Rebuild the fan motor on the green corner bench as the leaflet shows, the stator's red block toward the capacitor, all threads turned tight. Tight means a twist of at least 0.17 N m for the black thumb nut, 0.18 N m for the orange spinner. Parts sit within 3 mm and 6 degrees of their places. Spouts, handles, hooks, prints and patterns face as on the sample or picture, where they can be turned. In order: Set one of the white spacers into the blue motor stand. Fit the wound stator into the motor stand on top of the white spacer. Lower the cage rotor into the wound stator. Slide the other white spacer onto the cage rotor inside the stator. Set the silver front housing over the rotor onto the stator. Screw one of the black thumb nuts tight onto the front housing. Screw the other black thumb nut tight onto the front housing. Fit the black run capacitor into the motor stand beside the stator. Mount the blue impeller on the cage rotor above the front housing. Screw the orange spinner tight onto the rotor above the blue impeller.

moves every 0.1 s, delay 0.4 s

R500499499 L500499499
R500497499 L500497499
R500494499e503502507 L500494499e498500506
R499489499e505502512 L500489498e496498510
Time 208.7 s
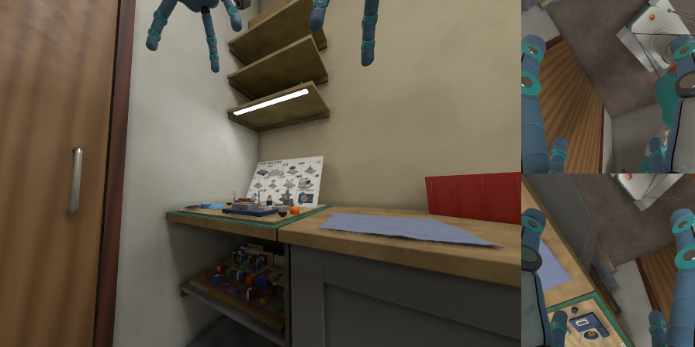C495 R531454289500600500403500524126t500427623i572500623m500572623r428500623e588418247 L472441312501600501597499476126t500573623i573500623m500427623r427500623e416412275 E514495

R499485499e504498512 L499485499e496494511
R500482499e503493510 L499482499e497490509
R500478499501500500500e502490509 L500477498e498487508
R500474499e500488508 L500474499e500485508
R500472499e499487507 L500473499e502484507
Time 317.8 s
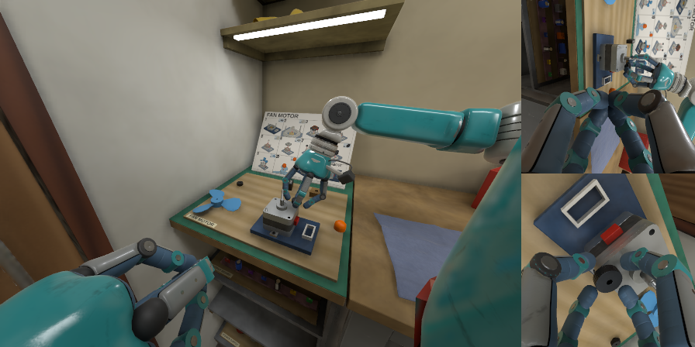C524 R521559342464592489409467524034t500476623i524500623m500523623r476500623e606514317 L482539277522547586446433551003t500508622i507500622m500492623r493500622e430550184 E456524

R500499499520446506500
R500498500520446506500e501494503
R501499500521446507500
R500499500521446507500
R500499499520446505500
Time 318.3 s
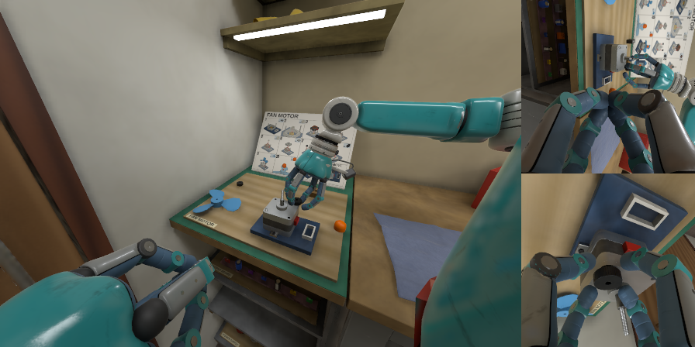C524 R521560342463592489439467428034t500476623i524500623m500523623r476500623e608509319 L482539277522547586446433551003t500508622i507500622m500492623r493500622e430550184 E456524

R500498499520446503500
R500498500521446501500
R500499500519449500500
R500499500511467500500
R500498500504488500500
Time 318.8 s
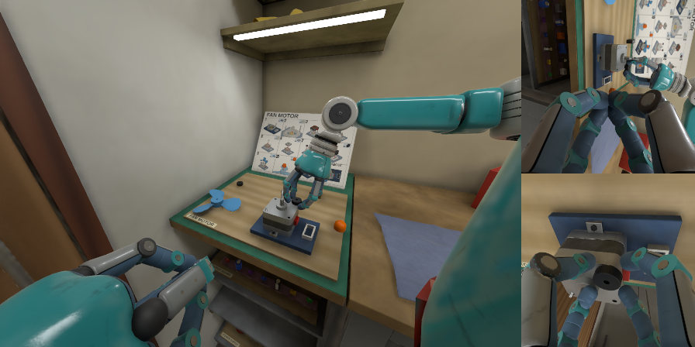C524 R521559342464593489533501406034t500476623i524500623m500523623r476500623e608504321 L482539277522547586446433551003t500508622i507500622m500492623r493500622e430550184 E456524

hold
hold
R500499499500501500500t500504500i495500500m500496500r505500500
R500499499500503499500t500505500m500495500
R500499500498508498500i494500500m500495500r506500500e498504500
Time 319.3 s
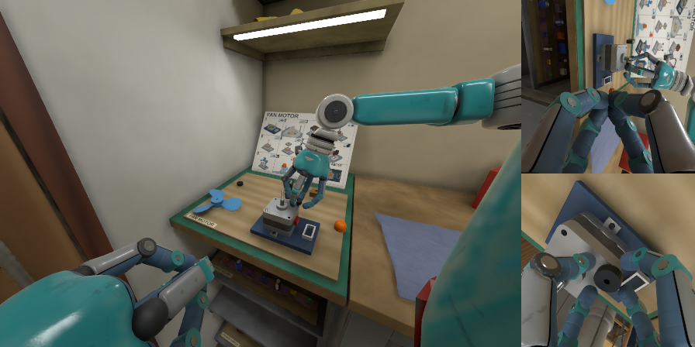C524 R521559342470595491579519442034t500476623i524500623m500523623r476500623e606500325 L482539277522547586446433551003t500508622i507500622m500492623r493500622e430550184 E456524

R500499500496515498500t500505500i494500500m500495500r506500500
R500499500492531496500t500505500i494500500m500495500r506500500
R500499499487548495500i499500499m500499499r501500499
R500499499485556495500t500502499i494500497m500495498r507500497e498513496
R500499499484558495500t500506496i487500493m500488494r513500493
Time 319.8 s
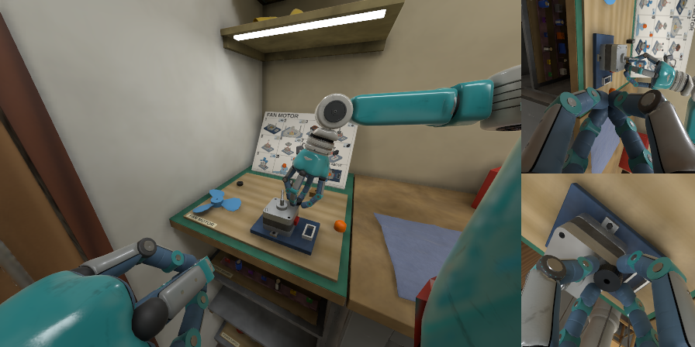C524 R521559342471595491576517438026t500480623i520500624m500519623r481500623e606501325 L482539277522547586446433551003t500508622i507500622m500492623r493500622e430550184 E456524

R500499499484558496500t500509495i482500491m500482491r518500491
R500499499484558496500i482500491
R500499499484558495500
R500499499484558495500e496516494
R500498499484558496500
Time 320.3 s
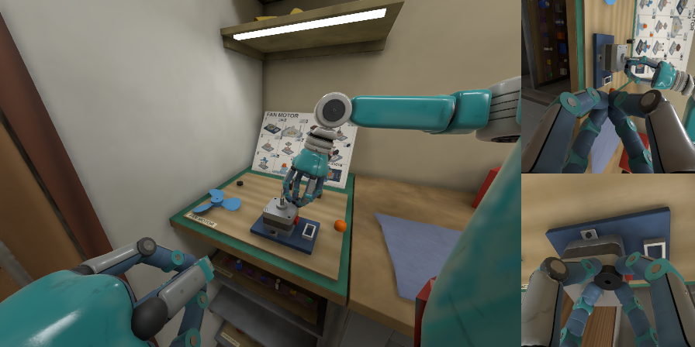C524 R521559342473596492495490401021t500483622i518500623m500517623r483500623e605505323 L482539277522547586446433551003t500508622i507500622m500492623r493500622e430550184 E456524

R500498499484558496500
R499499499484558496500
R499499499485554497500
R499498499490534498500i482501490m500482490r514501494
R499498499495513500500
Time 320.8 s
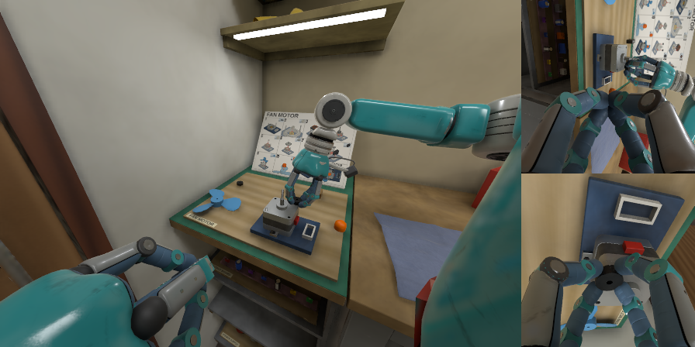C524 R521559342473596493412472463020t500484622i517500624m500518624r484500623e604512320 L482539277522547586446433551003t500508622i507500622m500492623r493500622e430550184 E456524

Rt500507497i481501490r513501495
hold
R499498499500500501500i481501490m501482490r513501495
R499499499498504500500i481501489m501482489r513501495
R499499499496513500500i481501489m501482489r513501495
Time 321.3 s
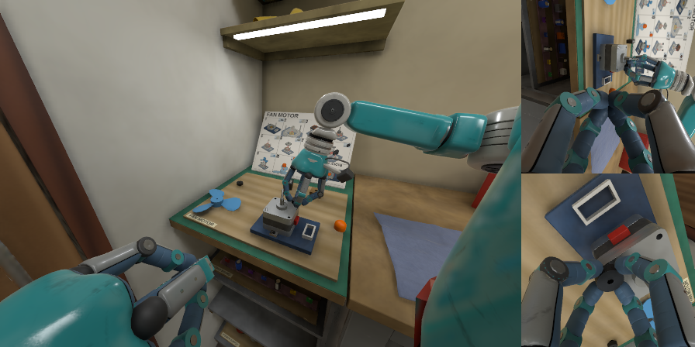C524 R521559342473596492407476527020t500484622i518500624m500518624r485500622e602517318 L482539277522547586446433551003t500508622i507500622m500492623r493500622e430550184 E456524

R499498499491531499500i481501489m501482489r512502495e496512493
R499498499487547497500i481502489m501482490r512502495
R499499499484556497500i481502489m501482490r512502495
R499498500484558497500i481502489m501482490r512502496
R500498500484558497500i481502489m502483491r511502497
R500498500484559496500i481502489m502483491r511502497
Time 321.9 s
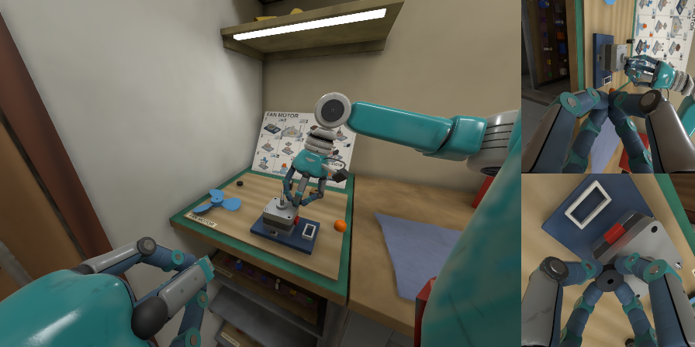C524 R521559342473596492415480549020t500484622i517500624m500517623r485500622e601520317 L482539277522547586446433551003t500508622i507500622m500492623r493500622e430550184 E456524

R500499500484559496500t500509496i481502489m502484492r511502497e495509494
R500499499485554497500t500506497i485501491m502489494r506501499e499503497
R500499499491534499500i485501491m502489495r506501499
R499499499496514500500i485501491m502490495r506501499
Ri484501492m502490496r506501499
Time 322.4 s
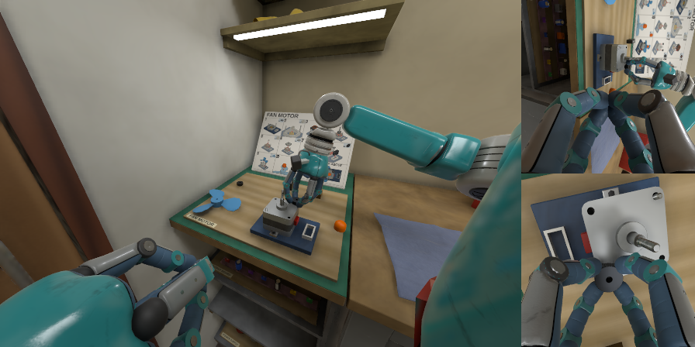C524 R521559342473596492501508600020t500483623i518500624m500516622r485500621e597529312 L482539277522547586446433551003t500508622i507500622m500492623r493500622e430550184 E456524

R500499500500500501500t500508496i483501491m502488495r508501498
R500499500500500501500t500510495i481501489m502486494r511501496
R500499499499505501500t500511495i480501489m502486494r511501496
R499499499497512500500i480501488m502486493r511501496e501499500
R499499500493527499500i480501488m502486493r510501496e503496502
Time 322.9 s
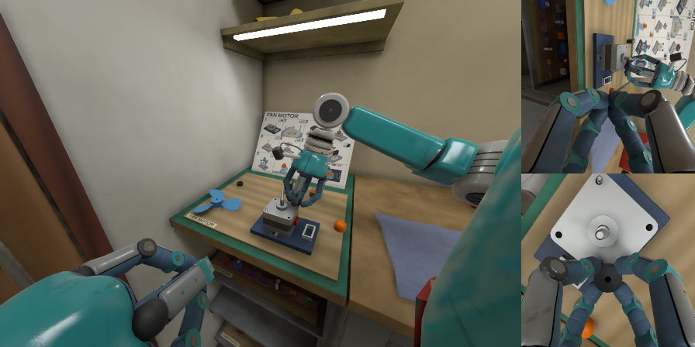C524 R521560342473596492551521583021t500482623i517500624m500516622r484500622e596530312 L482539277522547586446433551003t500508622i507500622m500492623r493500622e430550184 E456524

R500498500489541498500i480501488m503486493r510501496e501499500
R500498500487547497500m503487494e501500500
R499499500487548497500t500511494m503487495
R500499500487548497500m503487495
R500498499488546498500m502487495r512500496
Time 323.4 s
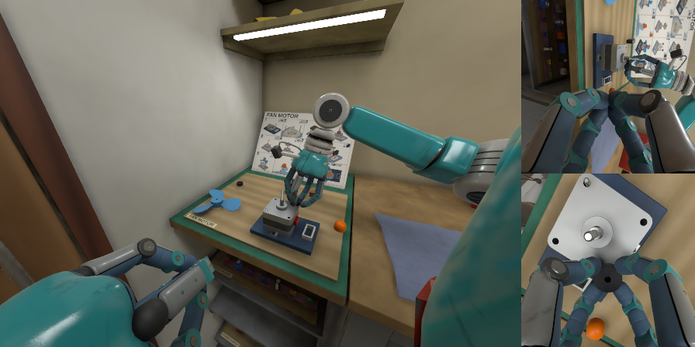C524 R521560342473596492567524570020t500482623i517500624m500516621r484500622e596529312 L482539277522547586446433551003t500508622i507500622m500492623r493500622e430550184 E456524

R500499499493529498500i482500490m502487495
R500499499497511499500m502487494r513500495
Rm502487494
R500499499500501501500m502487494r514500494
Rm502487495
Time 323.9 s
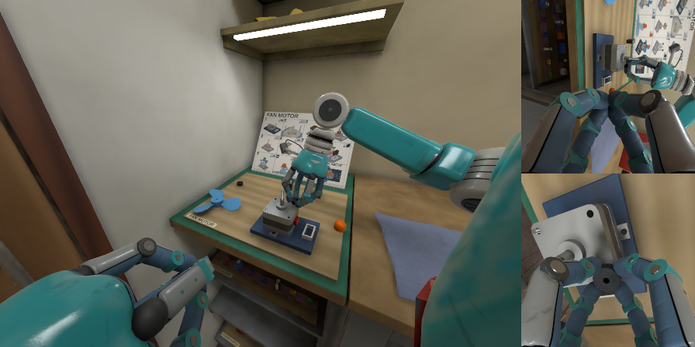C524 R521559342473596492596526489020t500482623i516500623m500516622r483500623e593533310 L482539277522547586446433551003t500508622i507500622m500492623r493500622e430550184 E456524

Rt500509495i486500493m502490496r510500495
R500499500500500502500t500503499i495500498m501497499r503500499
R500499500500497504500t500499500i501500500m500501500r499500500
R501499500502490506500t500498500i502500500m500502500r498500500
R501500499505480507500t500497500i503500500m500503500r497500500
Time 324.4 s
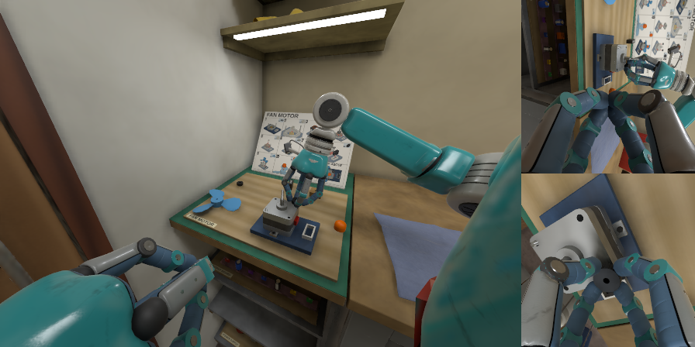C524 R521559342473596492595525479020t500482623i516500623m500516622r483500624e593534309 L482539277522547586446433551003t500508622i507500622m500492623r493500622e430550184 E456524

R500500499510465508500t500496499i504500499m500504500r496500499
R500500500515452509500t500496500i506500500m500506501r495500500
R501499500519447508500m500507501r497500499
R501499500520446507500t500499500i503500501m500504501
R500498500521446505500i501500500m500501501
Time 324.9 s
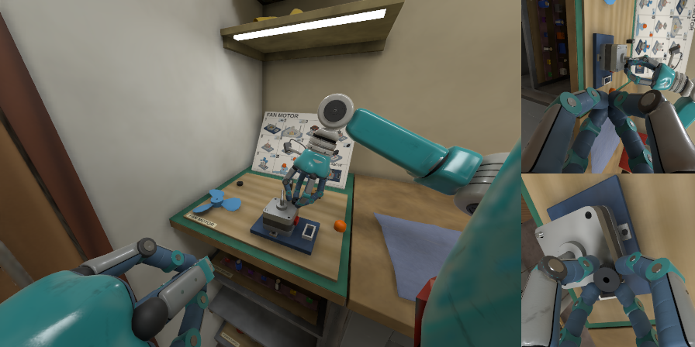C524 R521559342467594491594533496025t500480623i518500623m500518622r480500624e595533308 L482539277522547586446433551003t500508622i507500622m500492623r493500622e430550184 E456524

R500498500521446503500
R499498500520445501500
R499499500518448500500
R500499500512467500500
hold
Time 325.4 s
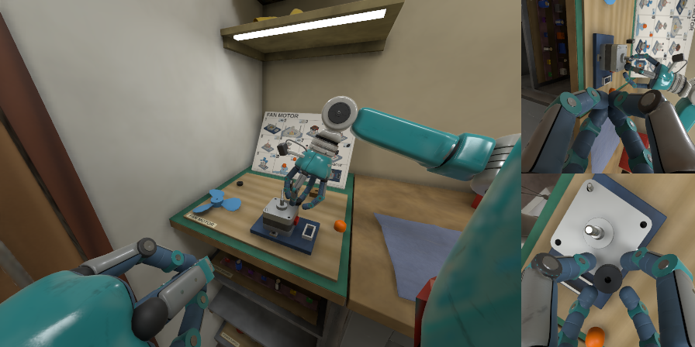C524 R521559342464593489551529581035t500477623i524500623m500525623r477500623e602526311 L482539277522547586446433551003t500508622i507500622m500492623r493500622e430550184 E456524

hold
R500499499500500500500
Rt500504500i496500500m500496500r503500500
R500499499499501499500t500505500m500495500r504500500
R500498499499503499500i496500500m500495500r504500500
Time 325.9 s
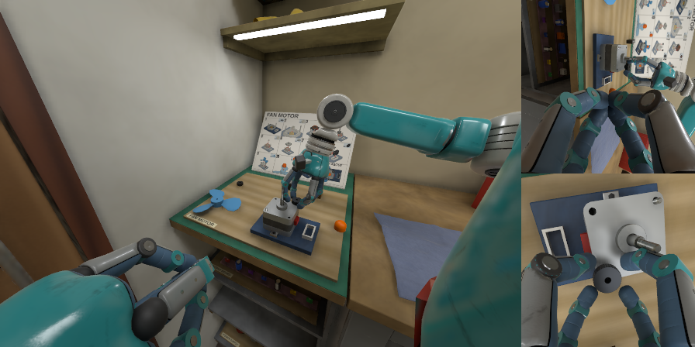C524 R521559342470595491485504599034t500477623i524500623m500524623r477500623e603519316 L482539277522547586446433551003t500508622i507500622m500492623r493500622e430550184 E456524

R500499499498508498500t500505500i495500500m500495500r504500500
R500499499496515497500t500505500i495500500m500495500r505500500
R500499499492531496500i495500500m500497500
R500498499488546495500t500501500i499500500m500497499r501500500
R500499499485554495500t500505498i493500497m500491496r507500497
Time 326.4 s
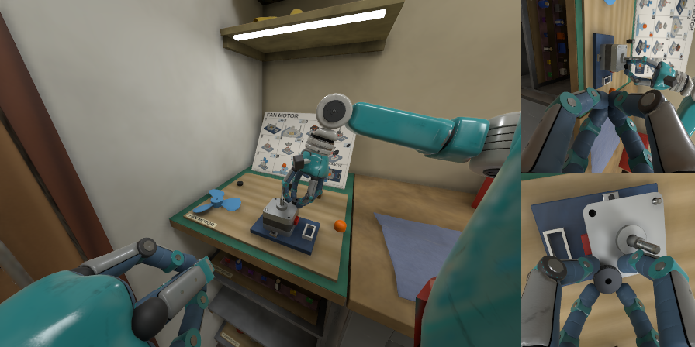C524 R521559342470595491488505599025t500481623i520500623m500520623r480500623e602519317 L482539277522547586446433551003t500508622i507500622m500492623r493500622e430550184 E456524

R501499500485552495500t500509495i487500493m500484492r513500493
R501499499491534497500t500508495i489500494m500486493r512500494
Rt500509495i489500494m500485492r512500494
Ri488500494m500484492r513500494
Rt500511495i486500493m500482491r514500493
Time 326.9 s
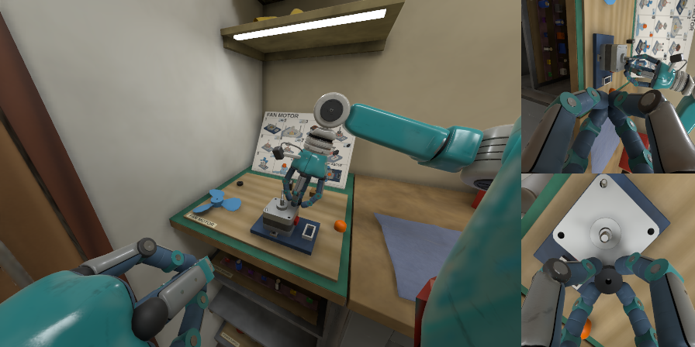C524 R521559342473596491556523580022t500484624i517500623m500519624r482500623e599524315 L482539277522547586446433551003t500508622i507500622m500492623r493500622e430550184 E456524

R501498499499501500500t500512494i484500492m500480490r516500492
R501498499498506500500t500513493i482500491m500479489r518500491
R501498499496514499500i482500490m500478488r518500490
R501498499492529498500t500514492
R501498499488544497500m500479489
R501498499486553496500
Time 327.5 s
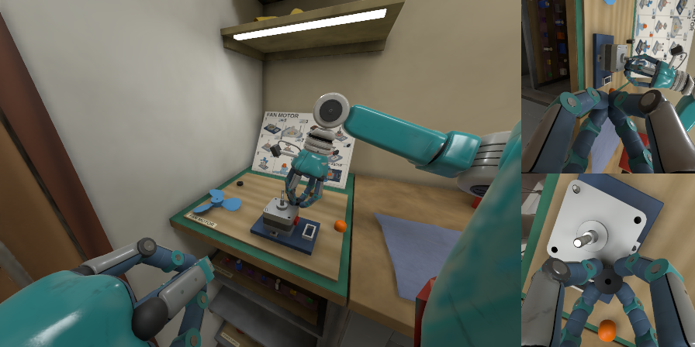C524 R521559342473596492572526565021t500484623i516500622m500518623r483500622e598527313 L482539277522547586446433551003t500508622i507500622m500492623r493500622e430550184 E456524

R501498498486551496500
R501498498491533497500
R501498498496513499500i484500492r519500489
Ri488500494r522500488
hold
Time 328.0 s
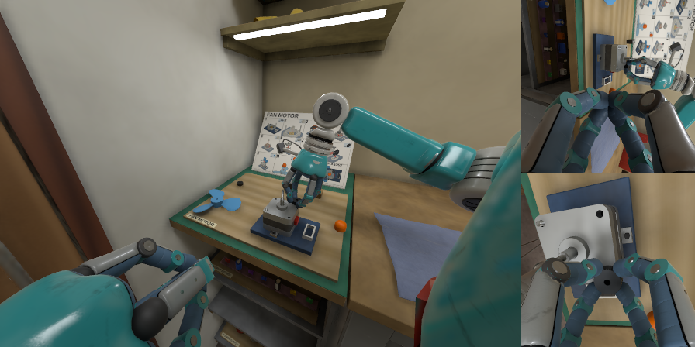C524 R521560342473596492595528511020t500484623i515500622m500518623r483500623e594532310 L482539277522547586446433551003t500508622i507500622m500492623r493500622e430550184 E456524

Rt500510495i491500496m499484493r517500492
R501497500t500504499i497500499m500494498r506500498
R501496500t500499500i501500500m500501500r499500500
Rt500498500i502500500m500502500r498500500
R500495500t500497499i503500500m500504500r497500499
R500490500t500497499i504500500m500504500r497500499
R500484500t500494500i507500501m500505500r496500499
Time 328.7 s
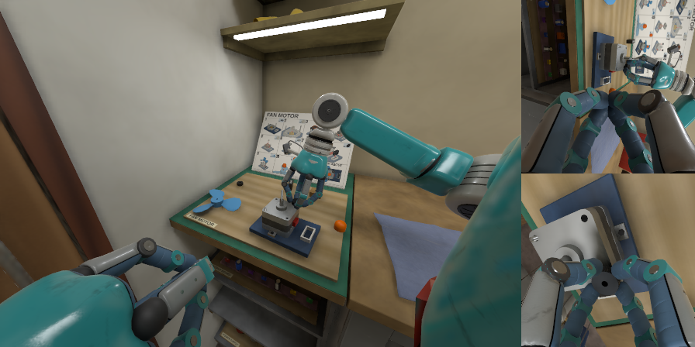C524 R521560342473596492595525482020t500484623i513500621m500517623r480500624e592535309 L482539277522547586446433551003t500508622i507500622m500492623r493500622e430550184 E456524

R500476500i507500502r498500500e504486514
R500471499i506500502m500503500r499500500e509477519
R500474499i504500501e503485514
R500482499e495499506
R500490500i502500500e494503501
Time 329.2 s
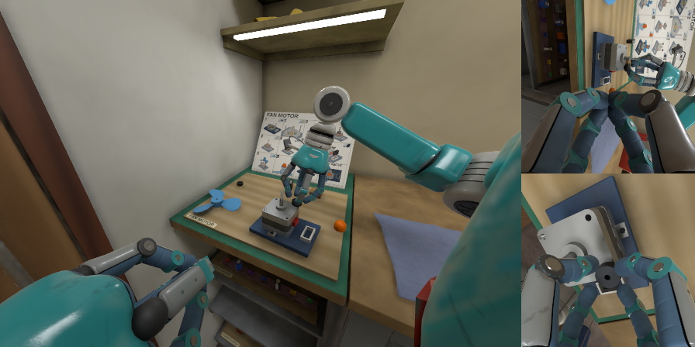C524 R521556342473596492595525481030t500479623i518500621m500522623r476500623e591534310 L482539277522547586446433551003t500508622i507500622m500492623r493500622e430550184 E456524

hold
hold
hold
hold
hold
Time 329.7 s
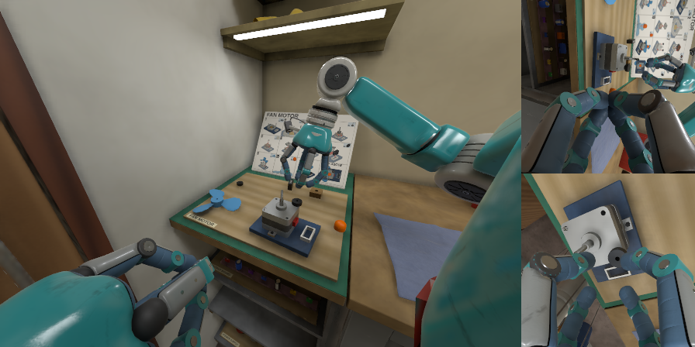C524 R521545342473596491595525481036t500475623i524500623m500525623r475500623e592528316 L482539277522547586446433551003t500508622i507500622m500492623r493500622e430550184 E456524

B504500504
B512500516
B520501528
R496500502 B520500528
B511499516
hold
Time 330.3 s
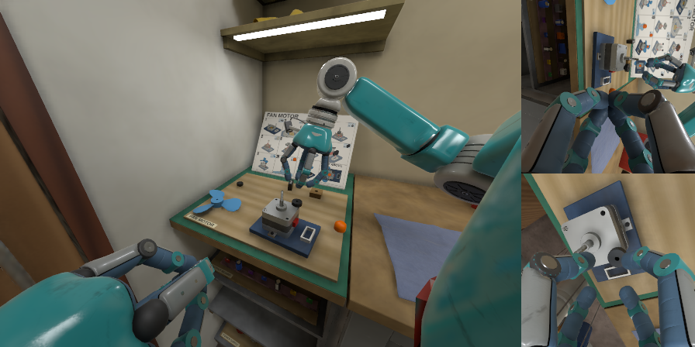C524 R521545342473596491595525481036t500475623i525500623m500525623r475500623e591529317 L482539277522547586446433551003t500508622i507500622m500492623r493500622e430550184 E456524

hold
hold
hold
hold
hold
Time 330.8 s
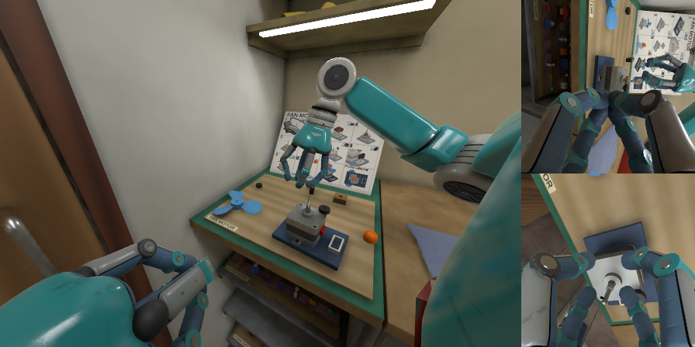C524 R521545342473596491595525481036t500475623i525500623m500525623r475500623e592529315 L482539277522547585446433551003t500508622i507500622m500492623r493500622e431550183 E456524

hold
hold
hold
R496497508504490500500e504486511 B500500500
R492496517508480500500e507470523
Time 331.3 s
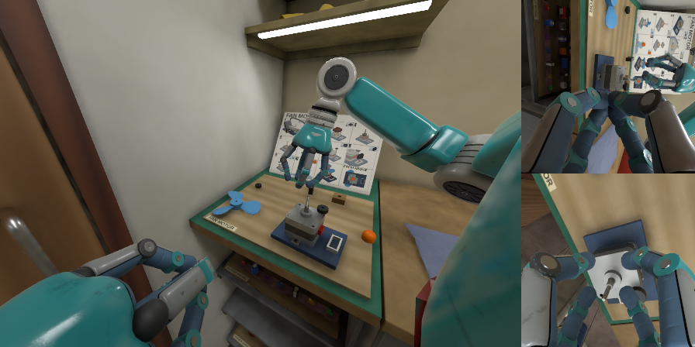C524 R521545342473596491595525481036t500475623i525500623m500525623r475500623e592529316 L482539277522547586446433551003t500508622i507500622m500492623r493500622e430550183 E456524

R486501529510472499500e499468527
R481508539512467498500
R478512544513464498500
R479514545513463497500
R480515544512463497500
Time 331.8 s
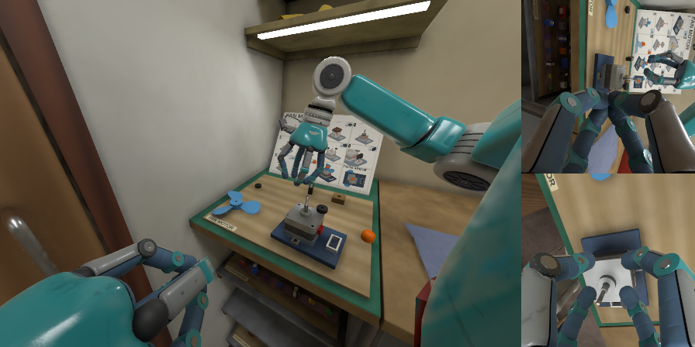C524 R519545346474596493597525496036t500475623i525500623m500525623r475500623e593522321 L482539277522547586446433551003t500508622i507500622m500492623r493500622e430550184 E456524

R479517543512463496500
R479518543512463495500
R480520542511463495500
R481522540510462494500
R483524535510464494500
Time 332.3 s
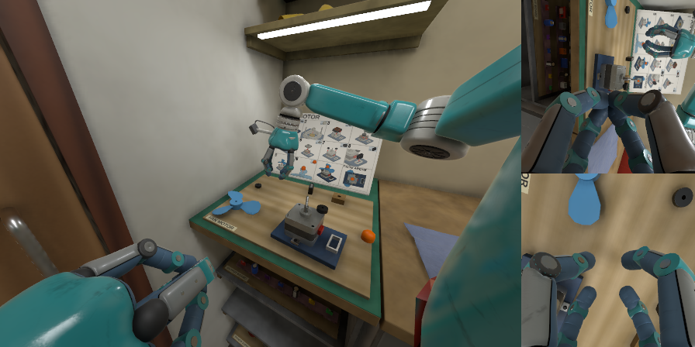C524 R508552368481598501579515560036t500475623i525500623m500525623r475500623e581514332 L482539277522547586446433551003t500508622i507500622m500492623r493500622e430550184 E456524

R488521526508471495500
R493517516505479496500
R497508507503489498500
hold
R500499499
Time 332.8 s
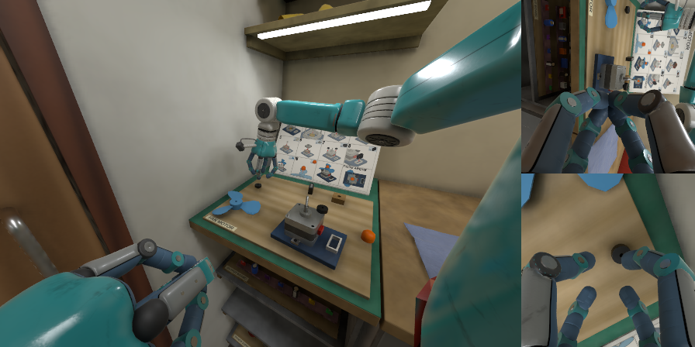C524 R497564391487599510523493597036t500475623i525500623m500525623r475500623e561510338 L482539277522547586446433551003t500508622i507500622m500492623r493500622e430550184 E456524

hold
R501500499
R501507498
R501514497
R501517497
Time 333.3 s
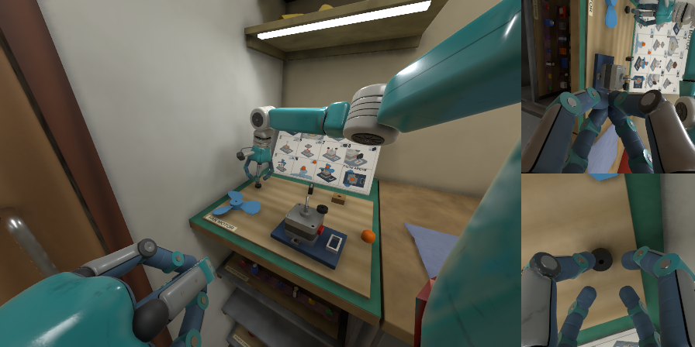C524 R495568395488598513504488599036t500475623i525500623m500525623r475500623e555510339 L482539277522547586446433551003t500508622i507500622m500492623r493500622e430550184 E456524

R501515499
R501509500
hold
hold
hold
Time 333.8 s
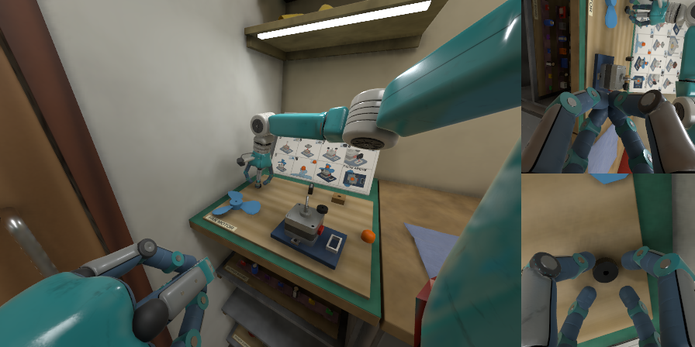C524 R495574394488598513504488599036t500475623i525500623m500525623r475500623e554512338 L482539277522547586446433551003t500508622i507500622m500492623r493500622e430550184 E456524

Rt500505500i495500500m500495500r506500500
hold
Rt500505500m500495500
Rt500505500i495500500m500494500r506500500
Rt500505500i495500500m500494500r506500500
Rt500505500i495500500m500494500r506500500
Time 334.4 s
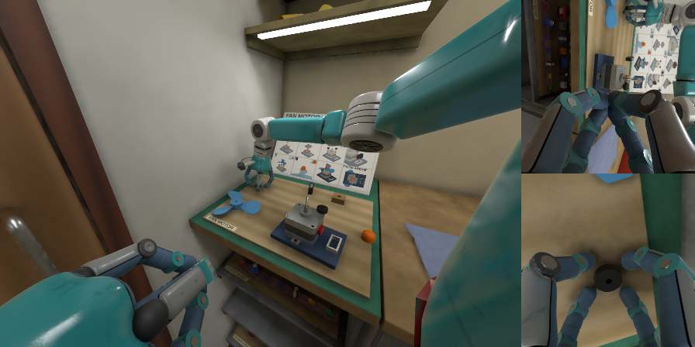C524 R495576395488598513504488599036t500476623i525500623m500525623r475500623e553513337 L482539277522547586446433551003t500508622i507500622m500492623r493500622e430550184 E456524

Rt500500499i497500500m500499499r501500499
Rt500505497i493500497m500492496r508500496
Rt500509495i487500493m500486492r514500492
Rt500513494i483500490m500481490r518500490
R501494497500499500500i484500491m500482491r517500491
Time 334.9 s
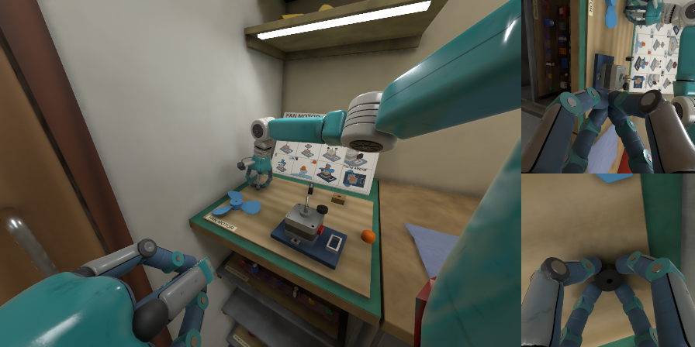C524 R495576395488598513504488599022t500483624i518500624m500518624r482500624e553513337 L482539277522547586446433551003t500508622i507500622m500492623r493500622e430550184 E456524

R501486494501496499500t500511495i485500492m500483492
R503480491501488498500
R504478486502477496500
R505478482502466493500
R506479480502457492500
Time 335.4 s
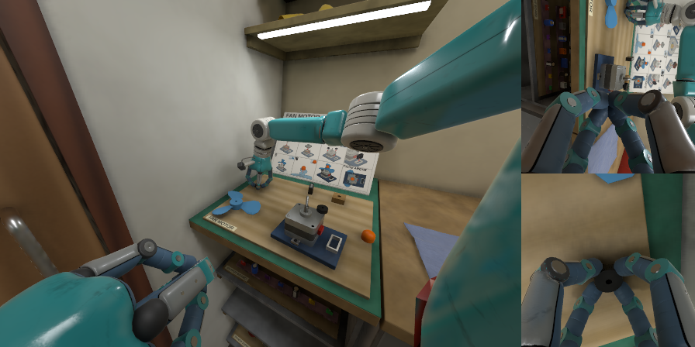C524 R495576394488599512504488599020t500484623i517500622m500517623r484500623e554513337 L482539277522547586446433551003t500508622i507500622m500492623r493500622e430550184 E456524

R506480479502452492500
R507482478502450491500
R507483478501450491500
R506484477500450492500
R506486475500450492500
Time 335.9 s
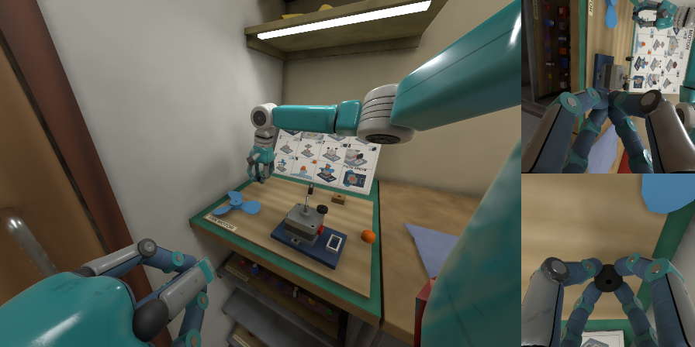C524 R498565387491599512455486588020t500484623i517500622m500517623r484500623e563509339 L482539277522547586446433551003t500508622i507500622m500492623r493500622e430550184 E456524

R507487475499450493500
R507489474499450493500
R507490474498450493500
R507492474498450493500
R508492474497450493500
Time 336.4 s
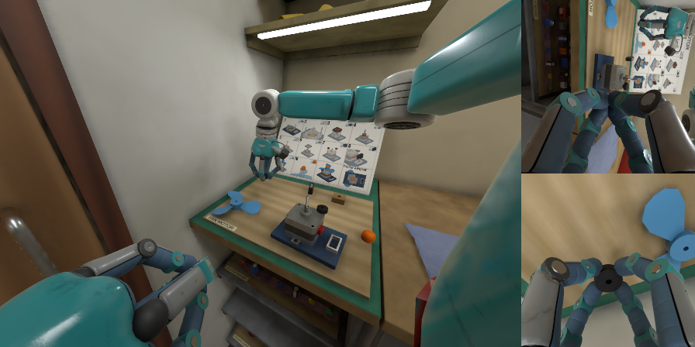C524 R501557374497600509401495516020t500484623i517500622m500517623r484500623e570502341 L482539277522547586446433551003t500508622i507500622m500492623r493500622e430550184 E456524

R508494473497450493500
R508495473496450494500
R507496473495450495500
R508496473495450495500
R508497473495450495500
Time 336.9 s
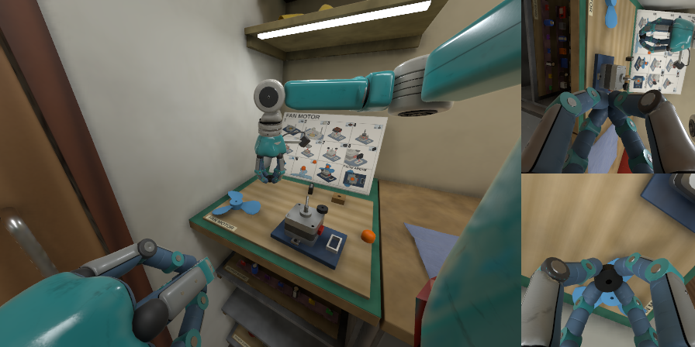C524 R505553360502600506428506430020t500484623i517500622m500517623r484500623e576496341 L482539277522547586446433551003t500508622i507500622m500492623r493500622e430550184 E456524

R508498473494450495500
R507500473493452495500
R507503473494456496500
R507506475495465497500
R507508479496478498500
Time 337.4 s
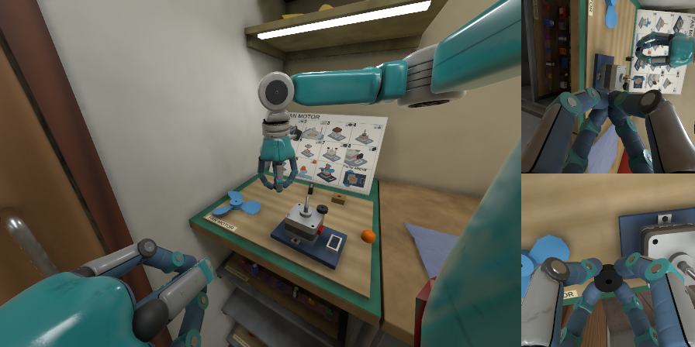C524 R510551346508600504513503401020t500484623i517500622m500517623r484500623e579492341 L482539277522547586446433551003t500508622i507500622m500492623r493500622e430550184 E456524

R504507486498489499500
R502503494499496500500
R500500498
hold
hold
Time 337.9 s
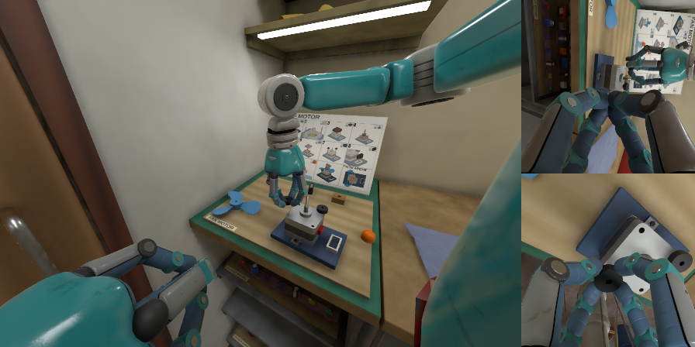C524 R513554333512599501574492433020t500484623i517500622m500517623r484500623e579492341 L482539277522547586446433551003t500508622i507500622m500492623r493500622e430550184 E456524

R501503499
R501507499
R501508499
R501507499
hold
